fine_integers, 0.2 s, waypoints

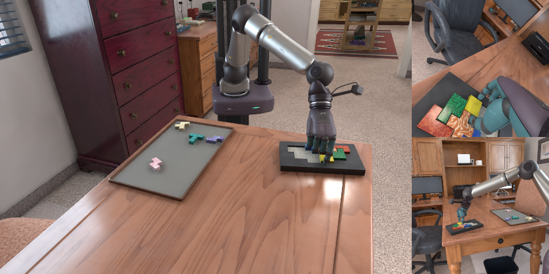R 682 207 38, 0 3 -100, 98 -17 -1, 25, tips 16 18 124, 16 72 126, 6 45 63, -10 43 56, -22 42 51. Camera 1424 -113 550, -87 -2 -50, 1 100 -6
68210,20726,3770,-23881,-20049,-226,2483,1569,1823,12446,1559,7156,12591,644,4456,6273,-998,4325,5576,-2193,4204,5069

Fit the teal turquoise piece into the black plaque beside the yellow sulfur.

68209,20722,3768,-23881,-20047,-225,2573,1569,1923,12446,1516,7498,12584,644,4356,6873,-998,4124,5976,-2193,4004,5469
